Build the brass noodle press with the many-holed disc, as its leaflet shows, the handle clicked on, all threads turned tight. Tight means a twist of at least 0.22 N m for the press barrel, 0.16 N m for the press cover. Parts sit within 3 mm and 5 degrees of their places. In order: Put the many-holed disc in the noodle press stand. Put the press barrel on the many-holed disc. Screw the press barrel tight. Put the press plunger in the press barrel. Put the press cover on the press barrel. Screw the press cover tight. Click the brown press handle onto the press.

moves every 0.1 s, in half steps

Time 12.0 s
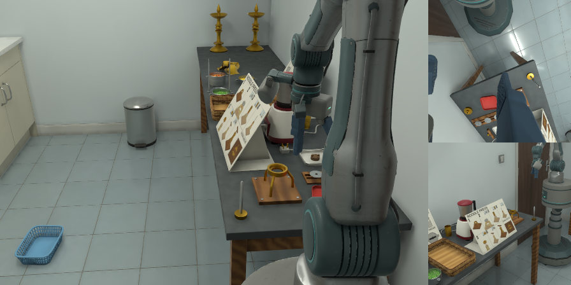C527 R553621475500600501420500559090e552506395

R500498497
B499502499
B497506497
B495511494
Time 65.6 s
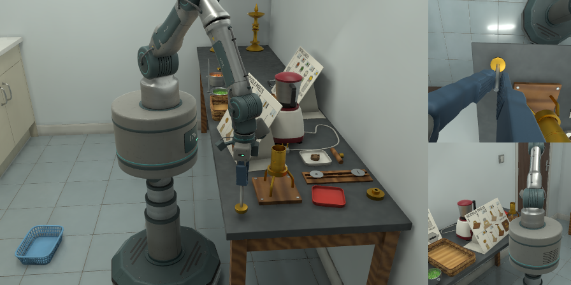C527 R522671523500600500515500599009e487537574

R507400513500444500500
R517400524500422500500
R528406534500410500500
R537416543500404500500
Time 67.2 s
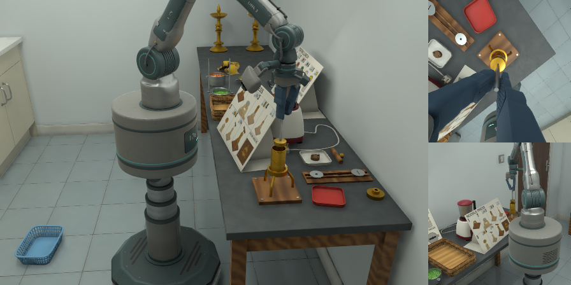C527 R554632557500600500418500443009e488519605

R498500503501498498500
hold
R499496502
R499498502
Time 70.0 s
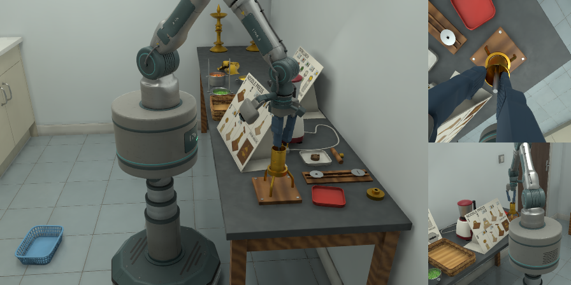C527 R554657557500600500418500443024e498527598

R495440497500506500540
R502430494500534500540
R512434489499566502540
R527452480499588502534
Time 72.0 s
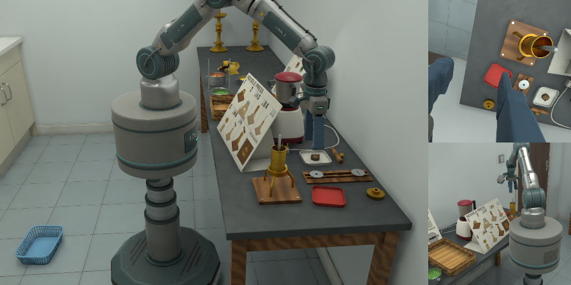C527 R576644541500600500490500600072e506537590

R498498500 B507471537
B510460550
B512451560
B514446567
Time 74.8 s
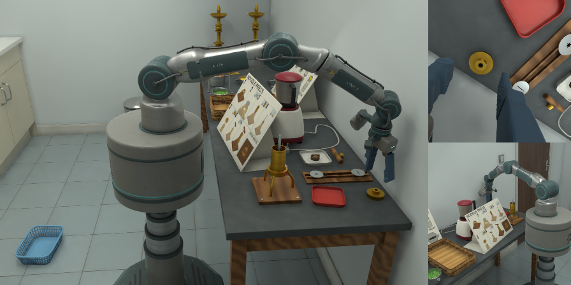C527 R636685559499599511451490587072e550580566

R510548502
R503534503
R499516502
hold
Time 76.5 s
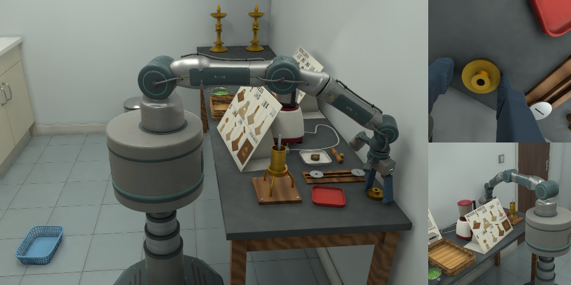C527 R638703558500599511451490587072e553598565

R497498501500500500474
hold
hold
hold
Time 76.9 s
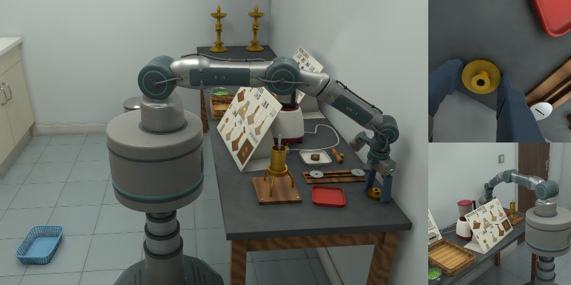C527 R638704558500599511451490587058e553599565

hold
hold
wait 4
R495496502
hold
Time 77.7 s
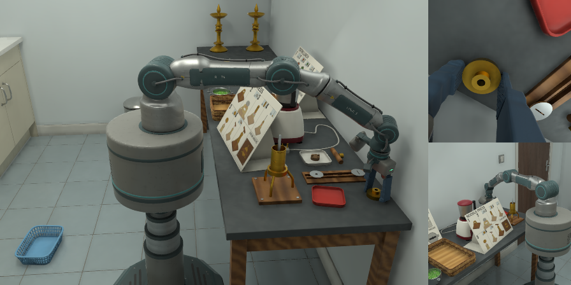C527 R638704558500599511451490587058e553599565

hold
hold
R497464501
R491432500500496500500
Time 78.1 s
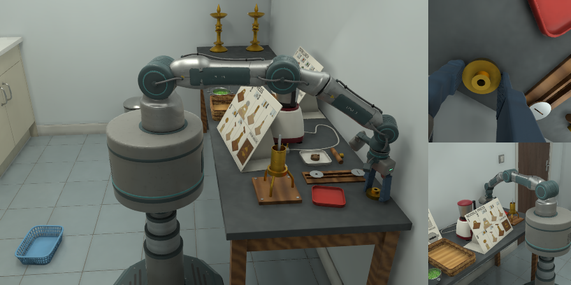C527 R638702558500599511451490587058e553596565

R465408500499476502500
R433406497497454505500
R407404494497436505500
R391410492498426506500
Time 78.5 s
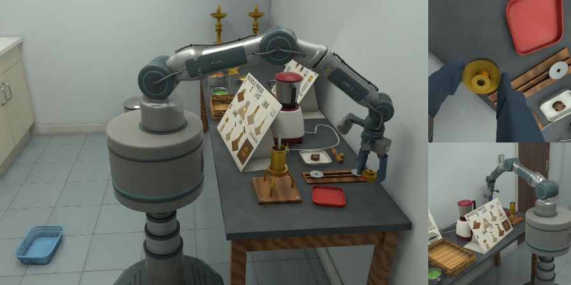C527 R628685557497599510432491573058e547571566

R385416489499420504500
R387418488501420504500
R388418486500420504500
R387418487501418502500
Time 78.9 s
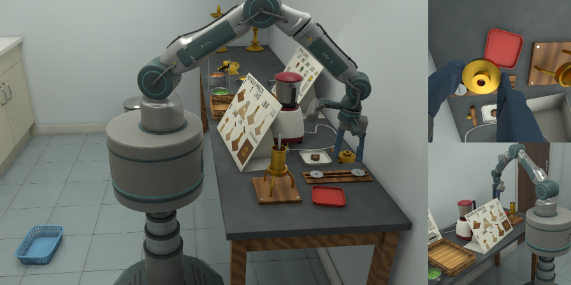C527 R604667555491599505403490522058e532544567

R388420487500416500500
R389422485500414500500
R391424487500416498500
R393430489499416498500
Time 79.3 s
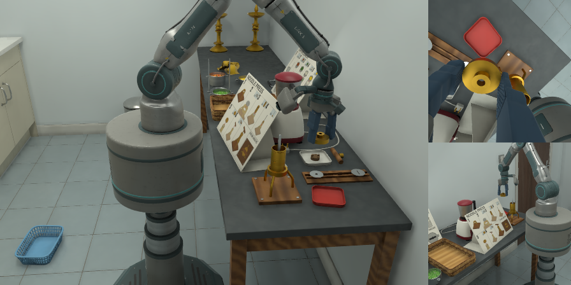C527 R578649551492600499412493453058e512524569

R398440492496420498500
R405452494497428501500
R419476496499438504500
R435500497501448507500
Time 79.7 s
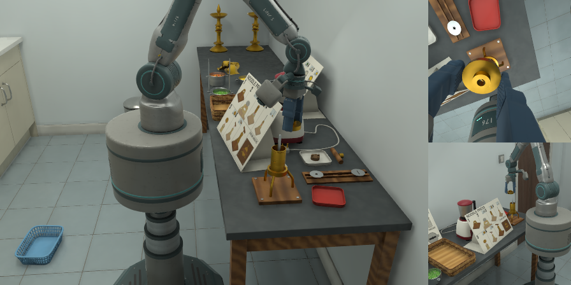C527 R559640550496600494445492417058e492513572

R463520498500464507500
R486526499501478506500
R496518500500490504500
hold
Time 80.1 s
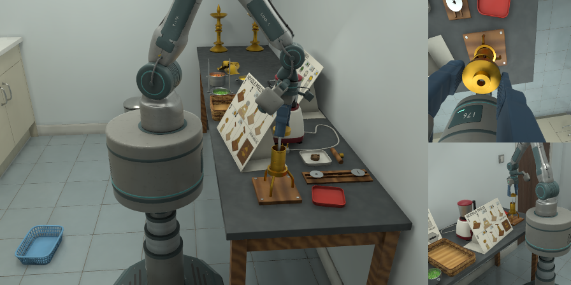C527 R553644549492599493467491406058e494513572

hold
hold
R496504511
R492512517
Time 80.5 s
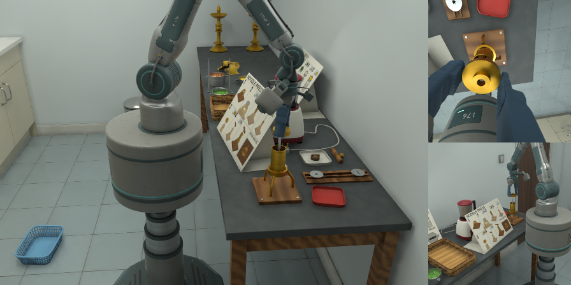C527 R552645550492599493467490406058e494513572

R493516514
R494518507
R496520502
R498522501
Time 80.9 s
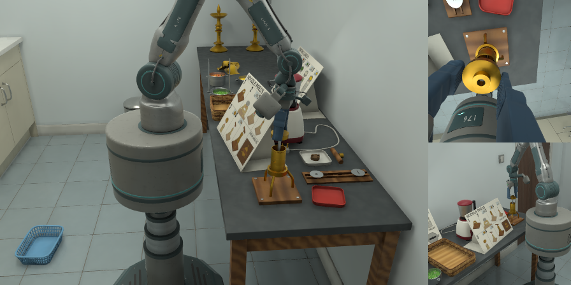C527 R552650552492599492468490406058e496515572

R498526501
R496530502
R496528502
R498524501
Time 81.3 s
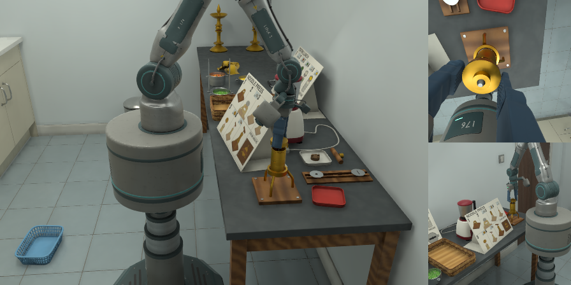C527 R552657551492599493467490406058e501517571

R499518503
R497514503
R496512502
R498510501
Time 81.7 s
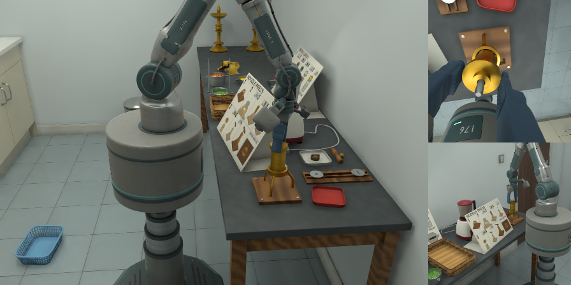C527 R552661552492599492467490406058e504519570

R498506501
hold
hold
R491500504500524500500
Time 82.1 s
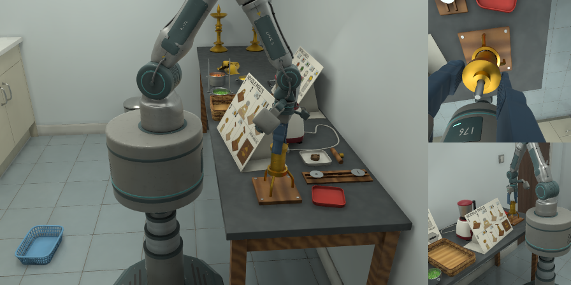C527 R552662552492599492467490406058e505520570

R484500509500552500500
R480500513500576500500
R479500519501594502500
R482500522501600501500
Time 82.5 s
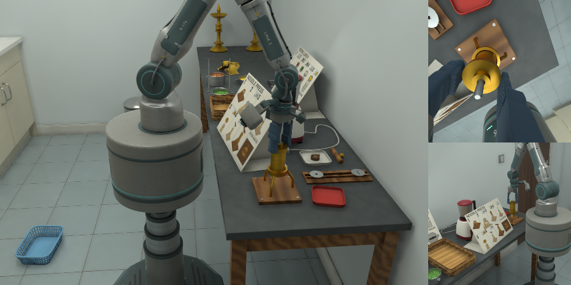C527 R549662554490599497424491436058e504519569

R485500524502600501500
R490500526501602503500
R495498528500602502500
R501500526500602502500
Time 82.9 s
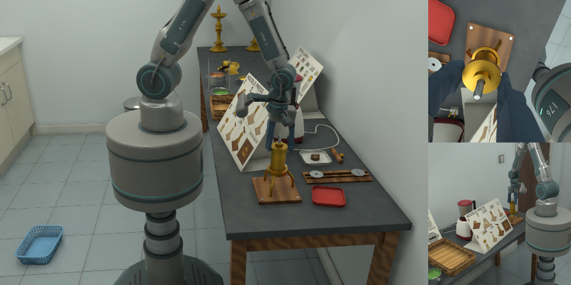C527 R547662559491599505400491497058e503518570

R504500526502602502500
R510498522503600501500
R514498520503600501500
R517498517501602502500
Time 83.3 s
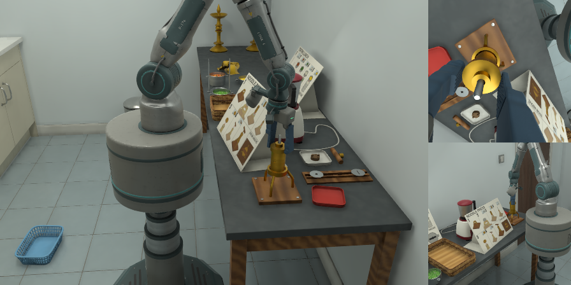C527 R550662564497599510426491566058e502518570

R519498512500602500500
R520498508501602498500
R522498502501602498500
R520498498500602498500
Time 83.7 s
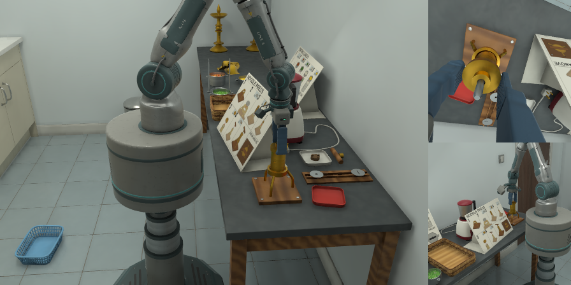C527 R555662566505599509502491600058e502518571

R519498492500602498500
R517498488500600500500
R515498485500600500500
R511498481499602498500
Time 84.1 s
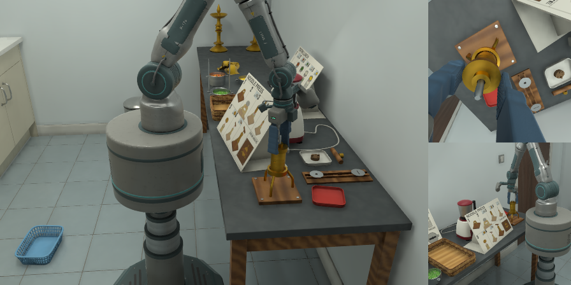C527 R560662564510599504570490571058e503518572

R508498478497602500500
R502498476497602501500
R498498476497602501500
R493498475498600502500
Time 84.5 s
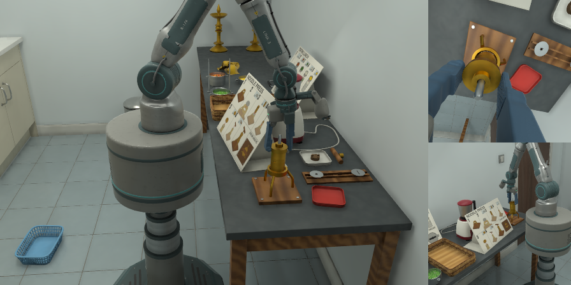C527 R562662558510599496599490502058e504519572

R489498477498600502500
R484498479499602502500
R480498481499602503500
R477498485500600503500
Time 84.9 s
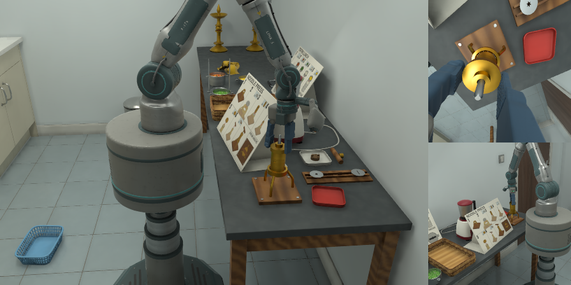C527 R561662554506599491579490439058e505519571

R475498488500596503500
R478498494501578503500
R482498497500554504500
R490498500501526504500
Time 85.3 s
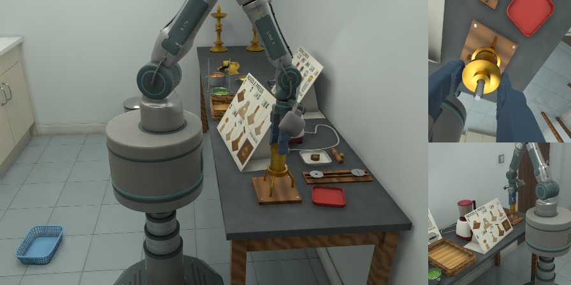C527 R556662551498599489523490403058e505520570

R494498501502508502500
hold
hold
R496498502500498500512
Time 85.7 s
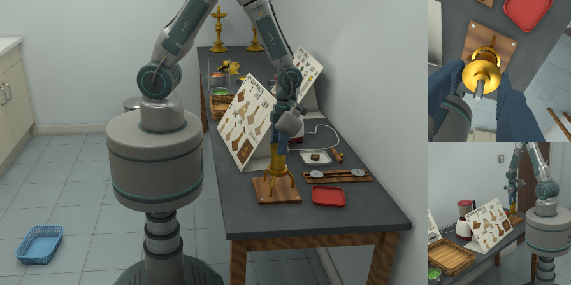C527 R556662551497599489519490402058e506520570

hold
hold
hold
R502498502500492500500
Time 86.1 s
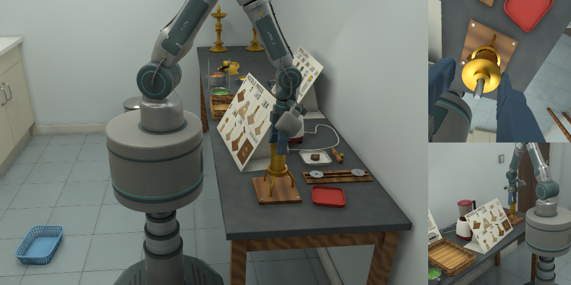C527 R555662551497599489520490402070e506520570

R506498499500476500500
R514498502500450498500
R521500508502418498500
R522498516500398500500
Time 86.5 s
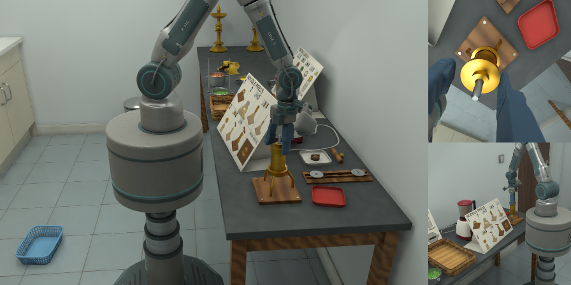C527 R559662552502599489562491422070e506520571

R521498523501392498500
R515498529501390498500
R509498528502390499500
R503500530502392499500
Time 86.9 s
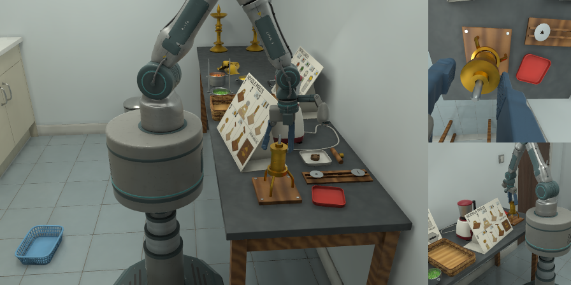C527 R563663558509599494599491494070e506520572

R497500532501396498500
R491500530502396498500
R485498528502396498500
R480498525502396501500
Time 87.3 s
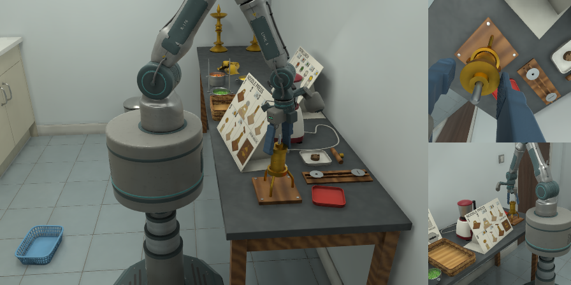C527 R561663564511599502574490566070e505519572

R476498520502394501500
R474498516501392499500
R469500512502392499500
R466500506503390501500
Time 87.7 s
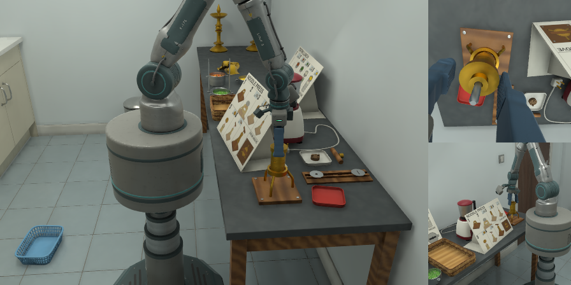C527 R556663567507599508513491599070e503518572

R467500499502390502500
R474498494500404500500
R483498492500438500500
R492498493500470500476
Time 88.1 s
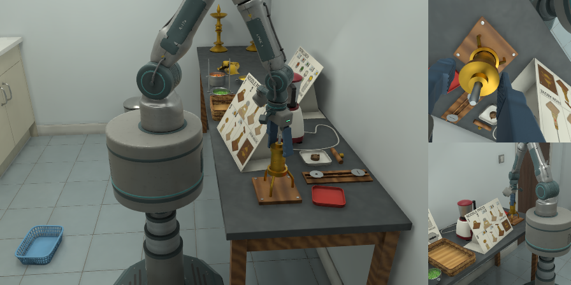C527 R551664565500599511446490583070e503518570

hold
R498498499499498502500
hold
hold
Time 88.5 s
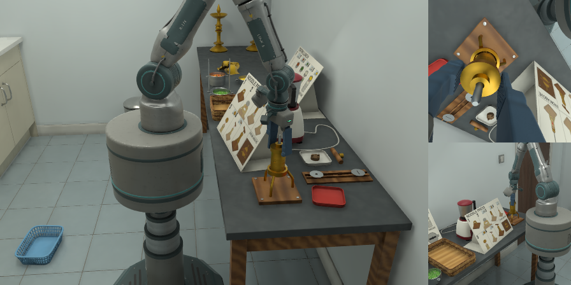C527 R551664565499599511444490582058e504519570

hold
R501498503500510500500
R506498506500534500500
R512498507500558500500
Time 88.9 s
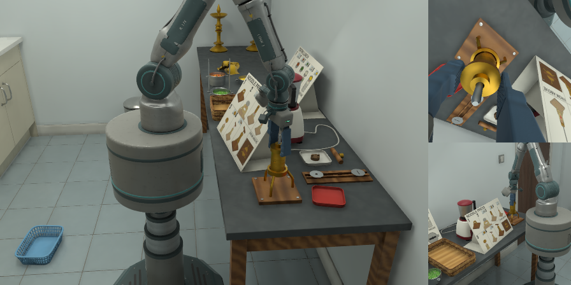C527 R552664566500599511459490591058e504519570

R517498505500576500500
R520498503501586498500
R520498498500590498500
R520498495498592498500
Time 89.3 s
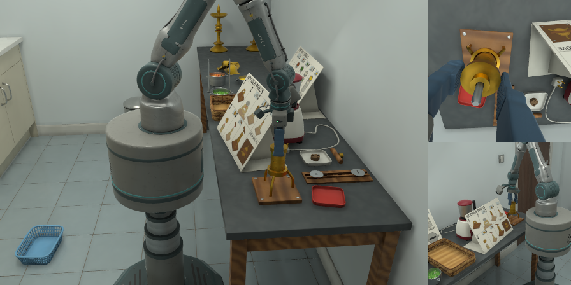C527 R557664566507599508523490597058e504519571

R518498490498592498500
R516498487499590498500
R514498484499592498500
R511498479499592499500
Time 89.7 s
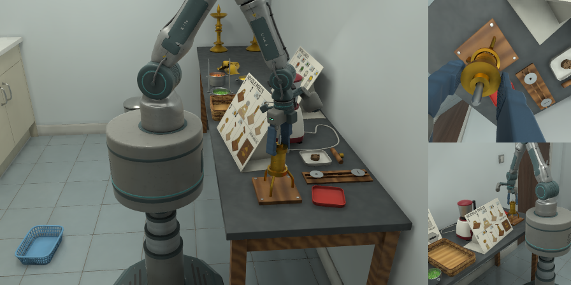C527 R561664563510599502580490559058e505519572

R507500478498592499500
R503500477498590499500
R497500476498590499500
R493500475498592500500
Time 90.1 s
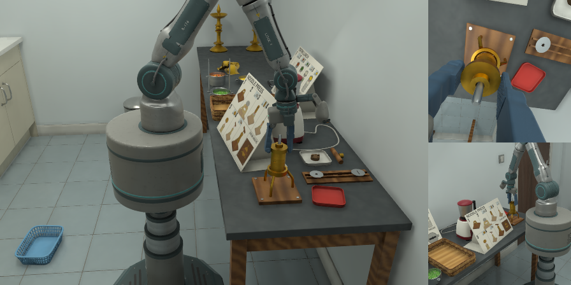C527 R562664558509599495599490494058e506520572

R489500476498592500500
R485500479498590500500
R481500480498590501500
R478500483498592501500
